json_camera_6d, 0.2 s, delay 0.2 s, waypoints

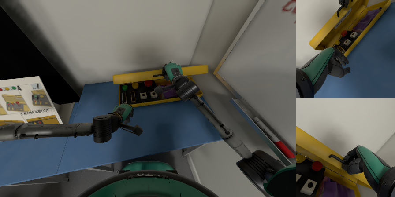R 92 -131 547, -11 -2 99, -14 -99 -3, 0, tips 15 40 124, 21 55 124, 4 55 124, -13 58 122, -28 54 110. L -95 100 510, 3 50 86, -19 85 -49, 11, tips 15 -34 124, 21 -60 126, 4 -60 125, -13 -60 122, -27 -63 109. Base. Head 0 46. Camera 1315, 0 -62 -78
{"right": {"position": [0.092, -0.131, 0.547], "rotation": [-0.984, 0.139, -0.110, -0.136, -0.990, -0.032], "gripper": 0.000, "thumb": [0.015, 0.040, 0.124], "index": [0.021, 0.055, 0.124], "middle": [0.004, 0.055, 0.124], "ring": [-0.013, 0.058, 0.122], "little": [-0.028, 0.054, 0.110]}, "left": {"position": [-0.095, 0.100, 0.510], "rotation": [0.981, 0.151, -0.119, -0.191, 0.851, -0.490], "gripper": 0.011, "thumb": [0.015, -0.034, 0.124], "index": [0.021, -0.060, 0.126], "middle": [0.004, -0.060, 0.125], "ring": [-0.013, -0.060, 0.122], "little": [-0.027, -0.063, 0.109]}, "base": [0.000, 0.000, 0.000], "head": [0.000, 0.802]}

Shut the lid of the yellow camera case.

{"right": {"position": [0.098, -0.084, 0.560], "rotation": [-0.984, 0.138, -0.110, -0.134, -0.990, -0.041], "gripper": 0.000, "thumb": [0.017, 0.059, 0.116], "index": [0.020, 0.047, 0.121], "middle": [0.005, 0.051, 0.123], "ring": [-0.012, 0.055, 0.121], "little": [-0.027, 0.052, 0.109]}, "left": {"position": [-0.095, 0.100, 0.510], "rotation": [0.981, 0.152, -0.119, -0.191, 0.851, -0.490], "gripper": 0.012, "thumb": [0.015, -0.033, 0.124], "index": [0.021, -0.060, 0.126], "middle": [0.004, -0.060, 0.125], "ring": [-0.013, -0.060, 0.122], "little": [-0.027, -0.064, 0.109]}, "base": [0.000, 0.000, 0.000], "head": [0.005, 0.795]}
